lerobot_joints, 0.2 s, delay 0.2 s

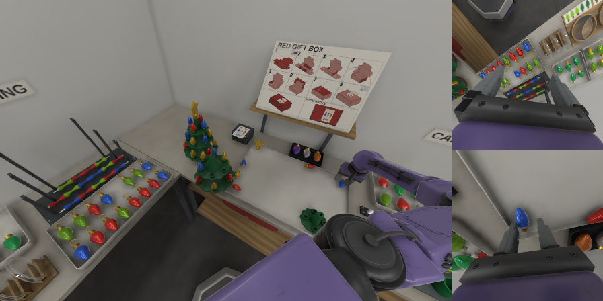R joints 85 112 64 77 -73 -57 47, 223 -773 42, 11 -21 -97, 90 43 0, 40. L joints 168 44 16 89 -10 -110 34, 475 401 424, 0 0 -100, 21 98 -1, 94. Torso joints 753. Base. Head -28 46. Camera 121 -37 710, 61 -33 -72, -47 -88 0
{"right_j1.pos": 85.0, "right_j2.pos": 111.9, "right_j3.pos": 64.2, "right_j4.pos": 77.0, "right_j5.pos": -73.3, "right_j6.pos": -56.9, "right_j7.pos": 46.5, "right_grip.pos": 43, "left_j1.pos": 167.8, "left_j2.pos": 44.1, "left_j3.pos": 16.1, "left_j4.pos": 88.6, "left_j5.pos": -9.6, "left_j6.pos": -109.9, "left_j7.pos": 34.0, "left_grip.pos": 100, "t1.pos": 752.5, "forward.pos": 0.0, "left.pos": 0.0, "turn_left.pos": 0.0, "pan.pos": -27.9, "tilt.pos": 46.0}

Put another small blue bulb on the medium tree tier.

{"right_j1.pos": 85.5, "right_j2.pos": 110.2, "right_j3.pos": 61.0, "right_j4.pos": 75.2, "right_j5.pos": -72.4, "right_j6.pos": -53.9, "right_j7.pos": 45.0, "right_grip.pos": 42, "left_j1.pos": 167.6, "left_j2.pos": 43.9, "left_j3.pos": 16.2, "left_j4.pos": 88.4, "left_j5.pos": -9.5, "left_j6.pos": -109.9, "left_j7.pos": 34.0, "left_grip.pos": 100, "t1.pos": 752.3, "forward.pos": 0.0, "left.pos": 0.0, "turn_left.pos": 0.0, "pan.pos": -27.9, "tilt.pos": 45.8}
